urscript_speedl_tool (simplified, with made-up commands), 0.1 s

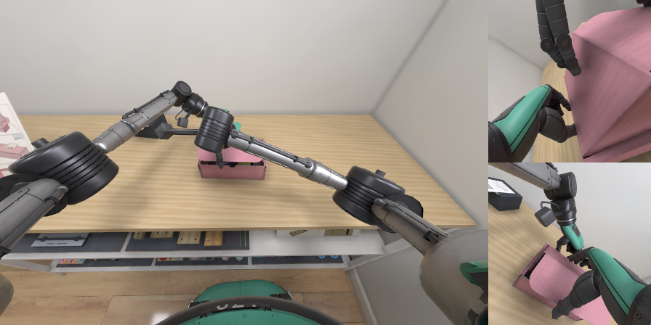R -64 341 367, 0 98 20, 1 -20 98, 96, tips 15 -13 123, 21 100 126, 4 103 125, -13 103 122, -28 100 105. L -66 412 504, 14 98 14, -99 15 1, 16, tips 13 -25 124, 15 -69 125, 6 -43 74, -10 -40 66, -22 -39 60. Base. Head -4 43. Camera 485, 0 74 67, 100 -1 0

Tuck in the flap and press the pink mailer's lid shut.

right: speedl(in_tool([-0.002, -0.015, 0.055, -0.14, 0.01, -0.02]), a=5)
right: rq_move(46)
right: set_thumb([0.004, -0.028, -0.010])
right: set_index([-0.001, -0.014, -0.009])
right: set_middle([0.000, 0.000, 0.000])
right: set_ring([0.000, 0.009, 0.001])
right: set_little([0.000, 0.011, -0.003])
left: speedl(in_tool([0.000, 0.000, 0.000, 0.00, 0.00, 0.00]), a=5)
left: rq_move(213)
left: set_thumb([0.000, 0.000, 0.000])
left: set_index([0.000, 0.000, 0.000])
left: set_middle([0.000, 0.000, 0.000])
left: set_ring([0.000, 0.000, 0.000])
left: set_little([0.000, 0.000, 0.000])
set_base([0.000, 0.000, 0.00])
set_head([0.00, 0.00])
